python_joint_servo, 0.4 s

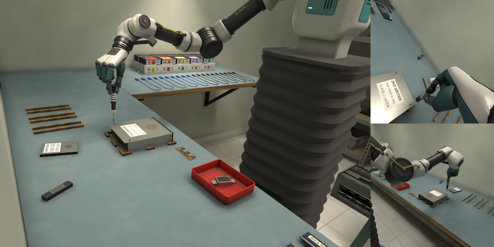R joints 23 35 80 59 -66 -34, 554 -402 961, 13 10 -99, 89 43 16, 2, tips 23 37 124, 18 63 126, 6 45 63, -10 43 56, -21 38 54. Torso joints 456. Base. Camera 968 363 1226, -65 -65 -40, -73 67 9
arm.servo_j([0.407, 0.614, 1.390, 1.034, -1.152, -0.587])
arm.gripper.move(0.002)
arm.move_thumb(0.023, 0.037, 0.124)
arm.move_index(0.018, 0.063, 0.126)
arm.move_middle(0.006, 0.045, 0.063)
arm.move_ring(-0.010, 0.043, 0.056)
arm.move_little(-0.021, 0.038, 0.054)
torso.move(0.456)
base.move(0.000, 0.000, 0.000)

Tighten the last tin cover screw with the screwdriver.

arm.servo_j([0.406, 0.611, 1.385, 1.034, -1.148, -0.592])
arm.gripper.move(0.000)
arm.move_thumb(0.022, 0.058, 0.115)
arm.move_index(0.020, 0.040, 0.117)
arm.move_middle(0.007, 0.044, 0.063)
arm.move_ring(-0.010, 0.043, 0.055)
arm.move_little(-0.020, 0.039, 0.054)
